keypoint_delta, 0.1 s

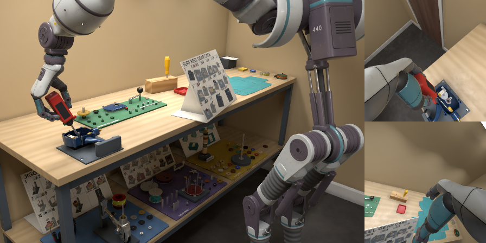R 165 17 1769, 0 100 0, -44 0 90, 119, tips 21 -14 152, 30 130 154, 6 130 155. L -407 409 1111, 33 89 32, 67 -46 58, 36, tips 21 -29 153, 29 -85 154, 5 -86 154. Base. Camera 584, 1 37 93, 100 -3 0

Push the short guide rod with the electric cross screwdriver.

R500500500t500500500 L499498501492505492511492509t503466489i500523493m500512496 B500500500
